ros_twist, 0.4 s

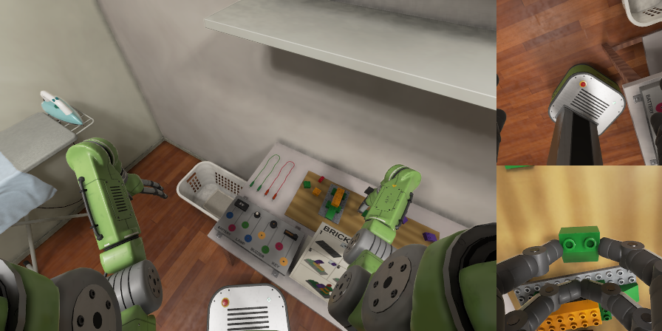R 416 -515 102, -1 0 -100, -70 71 1, 25, tips 18 -19 146, 18 21 146, -18 5 141, -18 -4 140. L 410 337 283, 0 0 -100, 54 -84 0, 126, tips 18 74 147, 18 -74 147, -18 -74 147, -18 74 147. Base. Camera 106 -5 901, 58 -3 -81, -5 -100 0

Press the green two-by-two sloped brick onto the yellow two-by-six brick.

right_twist: {linear: {x: 0.027, y: 0.100, z: 0.000}, angular: {x: 0.01, y: -0.01, z: 1.53}}
right_gripper: {position: 0.010}
right_thumb: {thumb_x: 0.000, thumb_y: 0.000, thumb_z: 0.000}
right_index: {index_x: 0.000, index_y: 0.000, index_z: 0.000}
right_middle: {middle_x: 0.000, middle_y: 0.000, middle_z: 0.000}
right_ring: {ring_x: 0.000, ring_y: 0.000, ring_z: 0.000}
left_twist: {linear: {x: 0.000, y: 0.001, z: 0.000}, angular: {x: 0.00, y: 0.00, z: 0.00}}
left_gripper: {position: 0.126}
left_thumb: {thumb_x: 0.000, thumb_y: 0.000, thumb_z: 0.000}
left_index: {index_x: 0.000, index_y: 0.000, index_z: 0.000}
left_middle: {middle_x: 0.000, middle_y: 0.000, middle_z: 0.000}
left_ring: {ring_x: 0.000, ring_y: 0.000, ring_z: 0.000}
cmd_vel: {linear: {x: 0.000, y: 0.000}, angular: {z: 0.000}}
